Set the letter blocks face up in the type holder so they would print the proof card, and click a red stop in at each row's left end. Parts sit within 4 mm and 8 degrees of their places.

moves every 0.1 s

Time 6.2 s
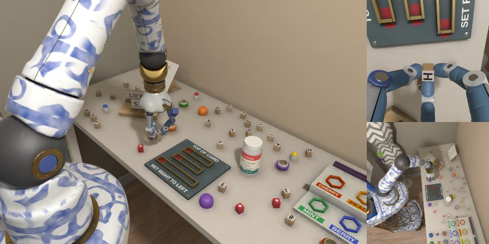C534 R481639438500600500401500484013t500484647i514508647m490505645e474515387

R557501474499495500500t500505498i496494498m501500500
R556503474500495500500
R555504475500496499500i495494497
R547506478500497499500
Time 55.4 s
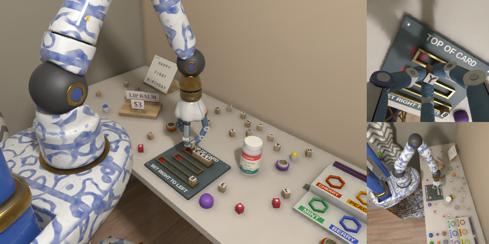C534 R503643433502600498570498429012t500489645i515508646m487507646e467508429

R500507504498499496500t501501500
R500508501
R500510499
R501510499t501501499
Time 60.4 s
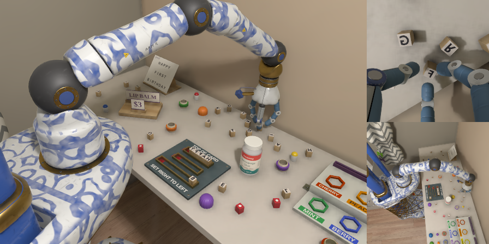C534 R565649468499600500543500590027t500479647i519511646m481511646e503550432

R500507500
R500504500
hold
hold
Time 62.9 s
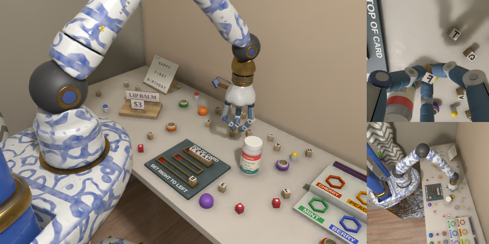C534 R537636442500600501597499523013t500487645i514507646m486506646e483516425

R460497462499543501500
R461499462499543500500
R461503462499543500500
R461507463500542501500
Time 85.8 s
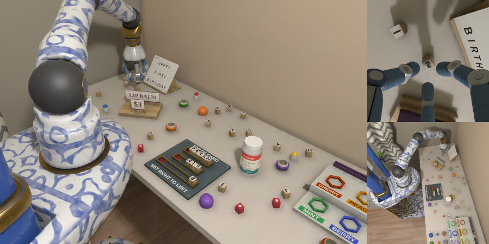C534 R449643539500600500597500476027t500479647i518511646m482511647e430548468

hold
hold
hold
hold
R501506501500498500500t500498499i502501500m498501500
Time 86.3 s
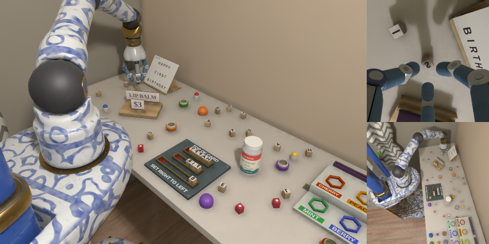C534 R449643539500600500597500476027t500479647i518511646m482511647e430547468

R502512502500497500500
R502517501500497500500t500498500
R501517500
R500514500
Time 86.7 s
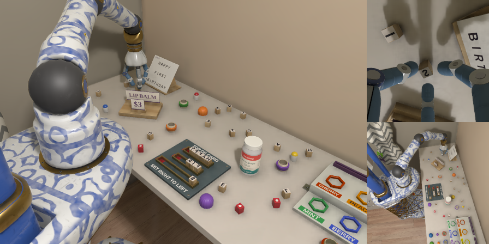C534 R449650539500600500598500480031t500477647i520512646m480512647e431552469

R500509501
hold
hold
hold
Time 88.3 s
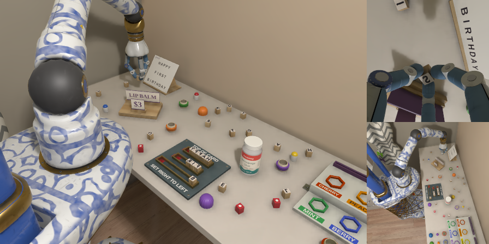C534 R454634530500600501600500490014t500484647i511507645m486509647e431536463

R523470449499479500500t500507497i497498498m506493496
R524478444499477500500i496498498m506492496
R525486441499476500500
R525493440498476500500e514468468
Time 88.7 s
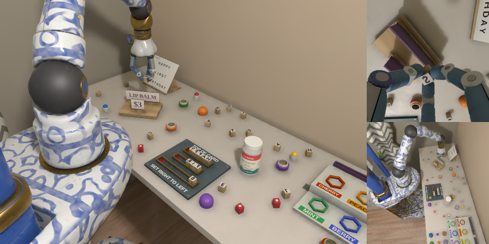C534 R464626505500600501597500524013t500485647i510506645m486509647e436516448

R525498440498476500500i497498499e515474471
R526502439499476500500e518477471
R526505439499476500500
R526507440498476500500
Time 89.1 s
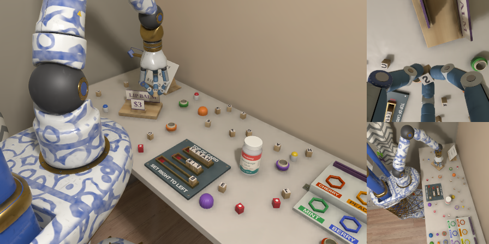C534 R475627479500600501582500557013t500485647i510506645m486508647e444505435

R526509441498476500500
R525512440499477500500
R525514440499477500500
R524514442499477500500
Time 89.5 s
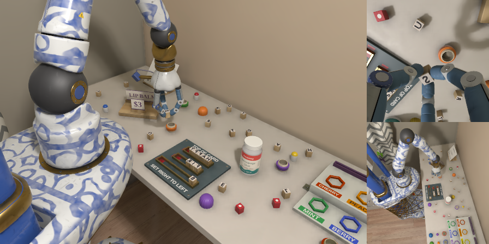C534 R484632457500600501562500579013t500485647i510506645m486508647e454501425

R525516443499477500500
R526518443500477500500
R523517447500481500500
R518515454499488500500
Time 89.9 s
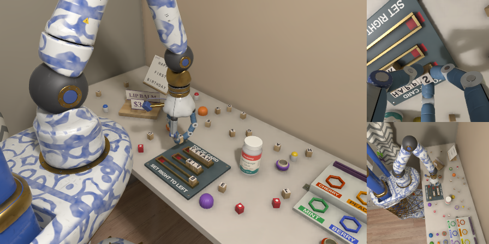C534 R496640430500600501531499595013t500484647i510506645m486508647e468502416

R512513465499494500500
R508508478
R504504489t500506498i499498499m505493497
Rt500505498i500499500m504494498
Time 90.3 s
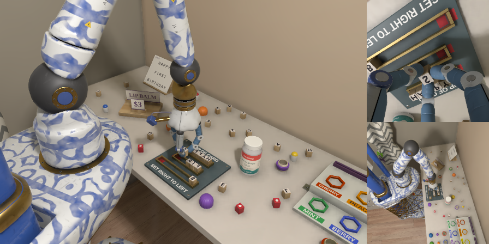C534 R498643422499600500528500596013t500484647i511506645m486508647e475504411

Ri500499499
Rm504494497
Rt500506497
R500503500
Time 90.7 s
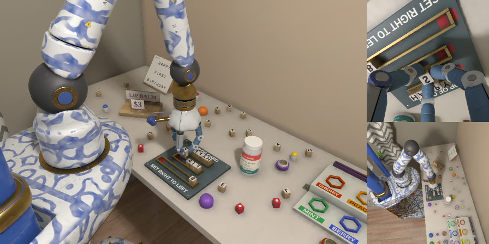C534 R499643422500600500528500596014t500484647i511506645m486508647e475504411

R500508500
R500511500
R500512499
R501510499
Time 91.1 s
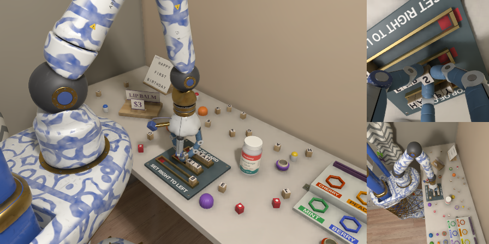C534 R499648422499600500528500596014t500485647i511506645m486509647e479507413

R501507499
R501505499
R501503499
R501502500
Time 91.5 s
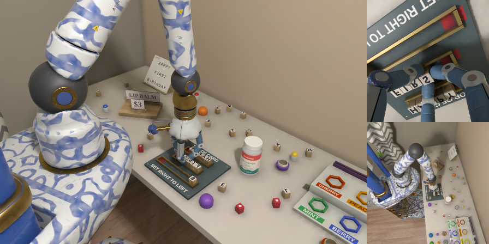C534 R499650422500600500528500596014t500485647i511506645m486509647e481509413

hold
R500500500
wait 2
Rt500503499i499500500m502497499
Rt500499500i499500500m501500500
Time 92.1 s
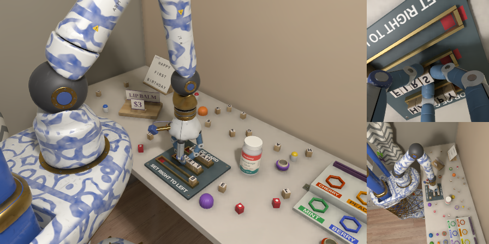C534 R499650422500600500528500596014t500484647i511506645m486508647e482509413

Ri501500500m499500500
Rt500498500i502501500m498501500
Rt500498500i503501500m497501500
Rt500498500i503502500m497502500
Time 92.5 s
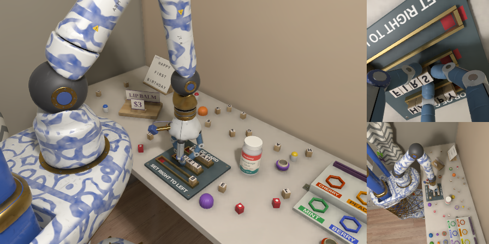C534 R499650422500600500528500596018t500482647i513507645m485509647e482509413

Rt500497499m495502500
Ri502501500m496502500
Ri502502501m498501500
Rt500499500i503502501
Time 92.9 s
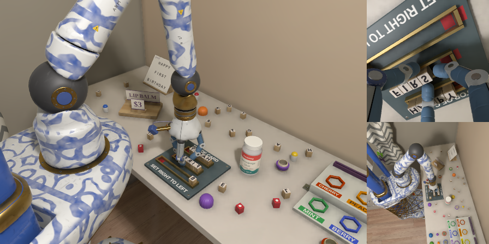C534 R499650422500600500528500596025t500479646i515508645m480511647e482509413

R500495500m501499500
R500486500i502501501
R496479510i502501501
R490478527500502500500
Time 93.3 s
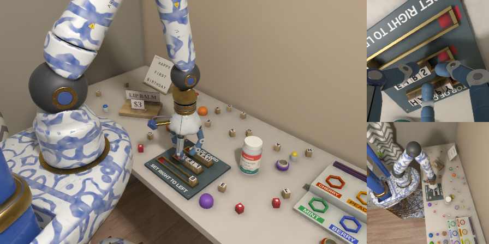C534 R498645423500600500528500596026t500479647i518510646m481511647e476505413

R481482542500504500500
R470488547500508500500
R460493546500510500500
R454495543500512500500
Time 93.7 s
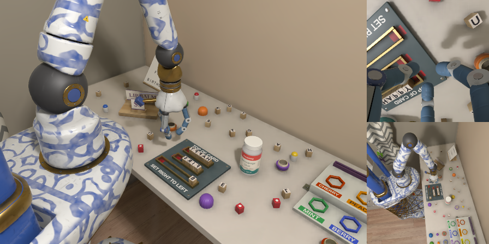C534 R486639442500600500538500592027t500479647i518510647m481510647e462502422

R451496538500512500500
R447497533501513500500
R445498530501513501500
R443498527500514501500
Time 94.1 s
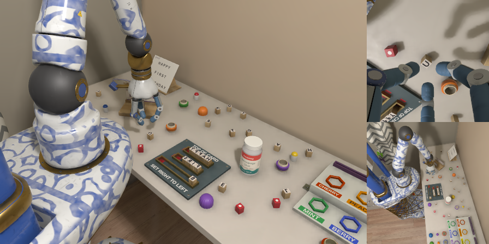C534 R464638457500600500555500583027t500479647i518510647m481510647e445502429

R446499530500515500500
R451499538501515500500
R456500545501514501500
R461501548501514501500
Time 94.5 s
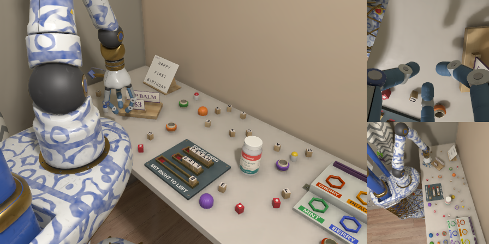C534 R443637473500600499572500569027t500479647i518510647m481510647e429505435

R464502550501514501500
R466502552501514500500
R468503554501514500500
R469504555501514500500
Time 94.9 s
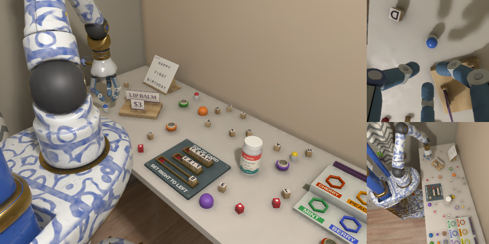C534 R429638492500600499584500554027t500479647i518510647m481510647e417514444

R471505555501514501500
R473506555501513501500
R476507551501510500500
R480508543501506500500
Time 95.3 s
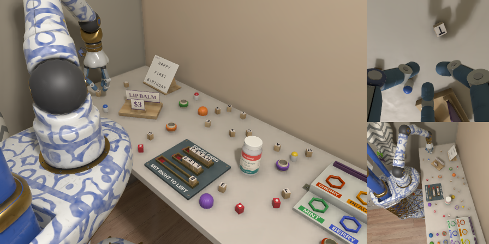C534 R415641518500600499594500535027t500479647i518510647m481510647e409529455

R486508531502503501500
R493506520502502501500
R498503510
R500501504
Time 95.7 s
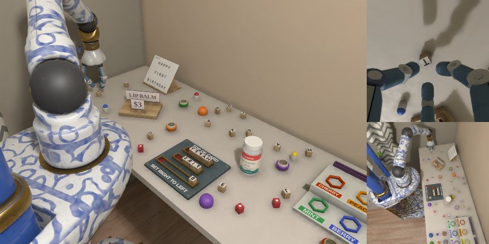C534 R411643528500600500595500532027t500479647i518510647m481510647e408538459

hold
hold
hold
hold
R499502500500501500500t500498500i502501500m498501500
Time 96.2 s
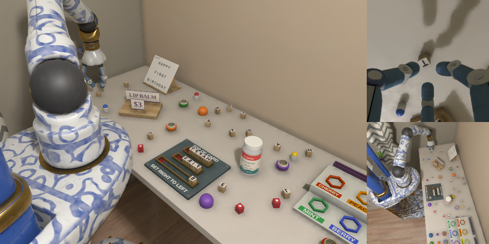C534 R411643528500600500595500532027t500478647i518510647m481510647e409538459

R498505500500502500500
R497508500500502500500
R497511501500502500500
R498514501
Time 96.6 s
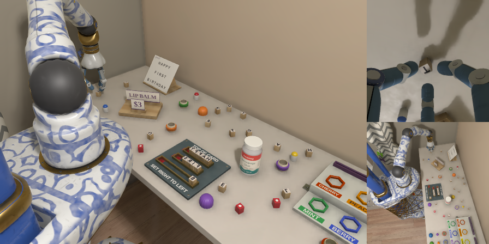C534 R410647528500600500596500529031t500477647i520511647m480511647e408540460

R500515500e496511503
R501512500
R500508499
hold
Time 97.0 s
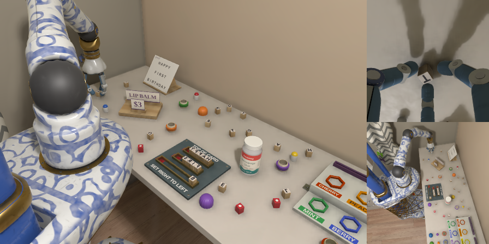C534 R410652528500600500596500529031t500477647i520511647m480511647e407544461

R500501500
hold
hold
R500498501t500503500i498499500m503499500
R499498501t500508500i493496500m508496500
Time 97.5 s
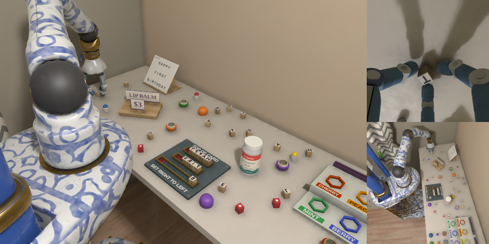C534 R410652528500600500596500529030t500477647i520511647m480511647e407544462

Rt500512500i490494500m511494500
R500499500t500505499i496498499m503498499
Rt500503498i495497497m505496497
Rt500504497i496498497m507494495
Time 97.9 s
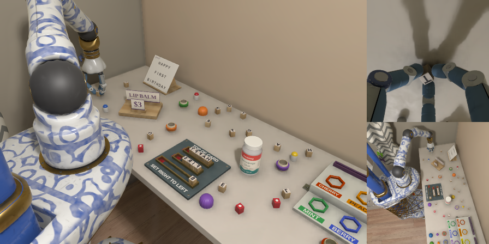C534 R409652529500600500596500529016t500484647i513507646m485510648e407544461

Rt500505498i495497498
hold
hold
R500498500i499499499m505495497
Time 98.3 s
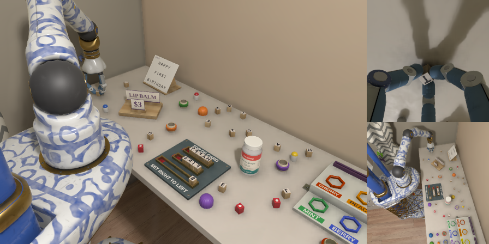C534 R409652529500600500596500529013t500484646i510506645m487509646e407544461

R500489500t500504498i500500499m503495498
R502480496
R511478478500498500500
R520481458500495500500i499500500
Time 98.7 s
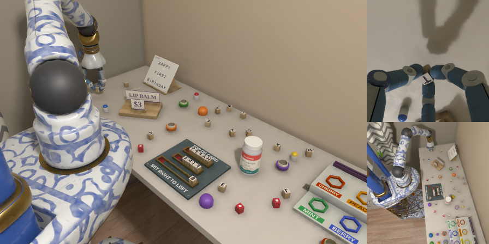C534 R411645525500600500595500530014t500484646i511506644m487509646e407537458

R526485446499491500500
R529489442499487500500i497499499m504494497
R532492442499485500500t500505498i497498499m505493497
R533494441499484500500
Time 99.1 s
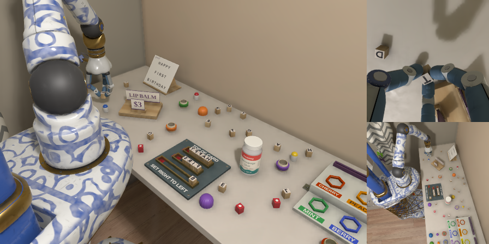C534 R423640501499600501589500546013t500484646i510506644m486509646e415518447

R535496442499484499500
R536496444499484499500
R538497446498484500500
R542498447498484500500
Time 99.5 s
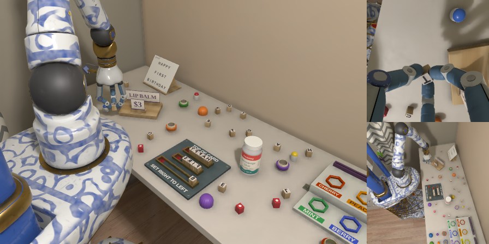C534 R439639476499600501575500566013t500484646i510506644m486508646e427507437

R547499452499483500500
R551500458499483500500
R557501466499483500500
R560501471499484499500
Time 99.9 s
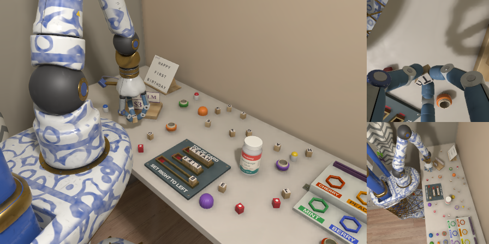C534 R460639458499600501556500583013t500484646i510506644m486508646e445502430

R560502469499485499500
R557503464499486500500
R553504459499487500500
R546505455500488499500
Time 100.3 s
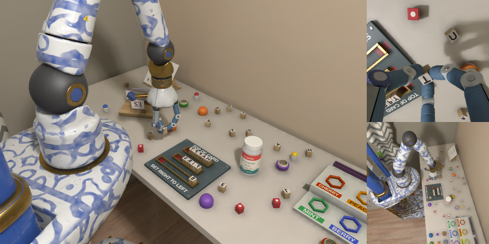C534 R482639446499600500539500592013t500484646i510506644m486508646e462503422

R532506454500491499500
R519506457499494499500
R512505471
R507504485
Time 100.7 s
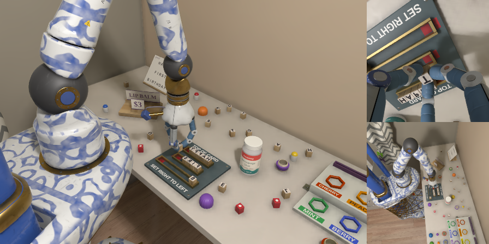C534 R495642426500600500528500596013t500484646i510506644m486508646e472503413

R504502495500500500500i499499499m504494498
Rt500504499i500499500m503495498
hold
R500500500m504495498
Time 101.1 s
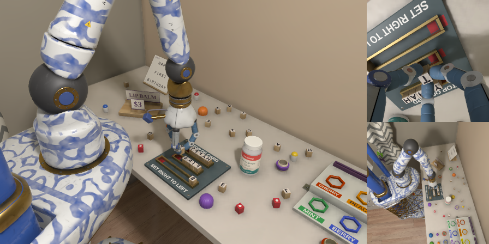C534 R496643425500600500528500596014t500484647i510506645m486508647e473504412

R500501500
R500506500
R499510501
R500511500
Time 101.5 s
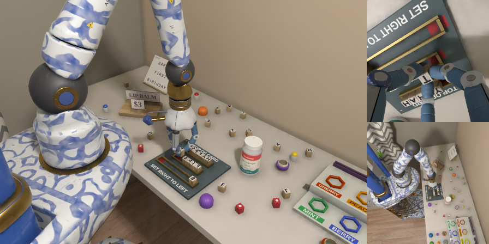C534 R496645425500600500528500596014t500484647i511505645m486508647e475505414

R501511499
R501509498
R500507499
R500504499t500505498i498499499m504495497
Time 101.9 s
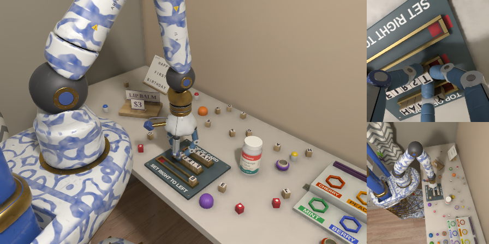C534 R496649425500600500528500596014t500484647i511505645m486508647e479508415

R501503500
hold
R500500500
hold
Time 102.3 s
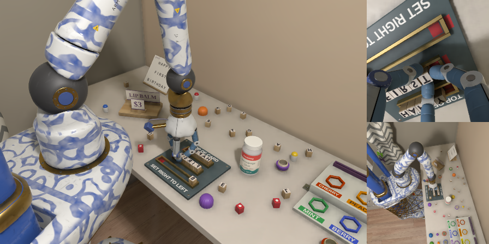C534 R496650425500600500528500596013t500484647i510505645m486508647e480509415

hold
Rt500503499i499500500m502497499
Rt500499500i500499500m501500500
Ri501500500m499500500
Rt500498500i502501500m498501500
Rt500498500i502502500m497501500
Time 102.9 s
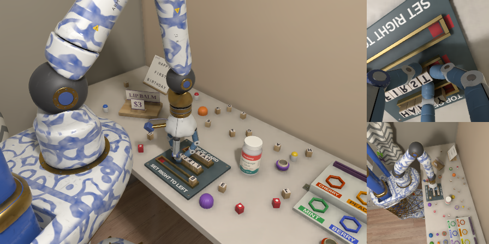C534 R496650425500600500528500596017t500482647i511506645m484509647e480509415

Rt500497500i503502500m497501500
Rt500497500i503502500m497502500
hold
Ri503502501m499501500
Ri503502502
